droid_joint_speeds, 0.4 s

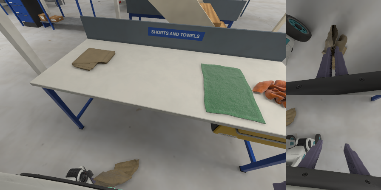R joints 62 114 -78 140 -94 72 38, 219 -416 928, 0 0 -100, -18 -98 0, 60. L joints -16 13 -1 57 -162 42 134, 170 345 434, 0 0 -100, 60 80 0, 8. Torso joints 399. Base. Head 9 49. Camera 147 13 1366, 65 10 -75, 15 -99 0

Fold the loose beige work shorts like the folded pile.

[0.00, 0.02, 0.00, 0.01, 0.00, 0.00, -0.01, 0.53, 0.00, 0.00, 0.00, 0.00, 0.00, 0.00, 0.00, 0.97, 0.000, -0.007, 0.000, 0.039, 0.00, 0.00]
